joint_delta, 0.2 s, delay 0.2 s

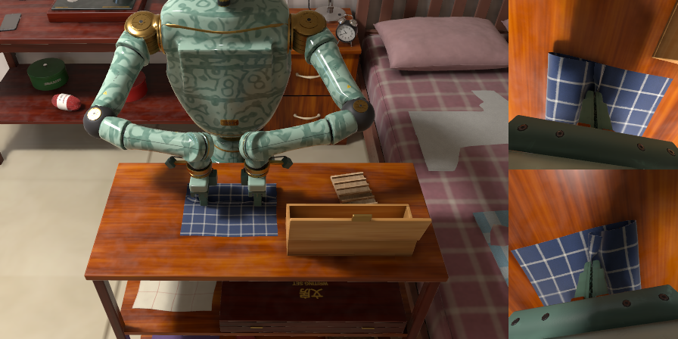R joints 78 23 -84 101 -147 110 132, 458 -62 16, -1 0 -100, -100 2 1, 2. L joints 81 29 -89 104 -143 105 133, 459 95 17, 1 1 -100, 100 -1 1, 2. Torso joints 254. Base. Camera 1443 115 1090, -72 -2 -69, -2 100 -1

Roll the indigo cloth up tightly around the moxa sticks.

R502498502491504498493515 L502497501490503499493515
